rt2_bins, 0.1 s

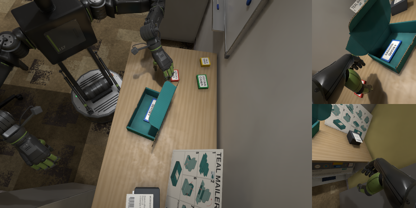R 561 -315 964, 9 0 -100, 99 9 9, 35, tips 15 21 124, 21 72 125, 4 72 125, -12 72 122, -27 74 109. L 505 289 926, 5 1 -100, -100 -8 -5, 65, tips 15 -7 125, 21 -87 126, 4 -87 125, -13 -87 122, -27 -89 109. Base. Camera 849 -49 1689, -27 26 -93, 61 79 4

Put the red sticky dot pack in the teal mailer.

0 128 128 128 128 128 128 161 128 128 128 128 128 128 128 128 128 128 128 128 128 128 128 127 133 125 129 128 139 77 128 129 128 128 127 128 128 127 128 128 127 128 128 127 128 128 128 128
